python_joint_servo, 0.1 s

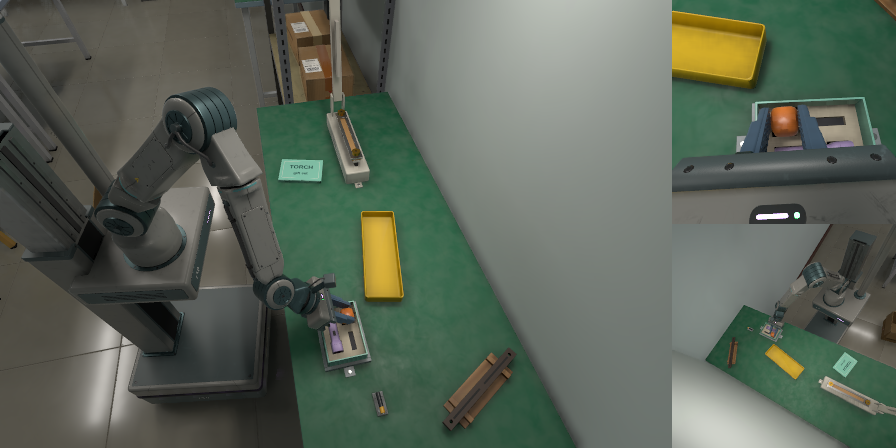R joints 7 39 -31 122 116 43 36, 568 -219 52, 69 4 -72, 16 -98 9, 31. Torso joints 495. Base. Camera 520 -584 888, 4 61 -79, 100 -6 0
arm.servo_j([0.122, 0.675, -0.546, 2.128, 2.017, 0.758, 0.635])
arm.gripper.move(0.031)
torso.move(0.495)
base.move(0.000, 0.000, 0.000)

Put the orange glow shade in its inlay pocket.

arm.servo_j([0.131, 0.683, -0.540, 2.127, 2.023, 0.774, 0.634])
arm.gripper.move(0.028)
